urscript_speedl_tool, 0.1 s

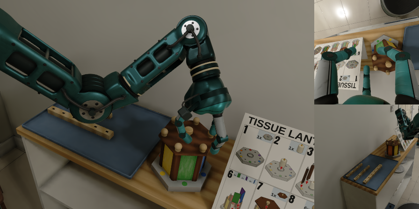R 146 410 460, 13 99 -7, -37 11 92, 60, tips 0 -38 152, 34 19 152, -33 19 152. Base. Camera 668, 4 57 82, 100 -8 0

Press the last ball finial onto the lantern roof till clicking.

halt
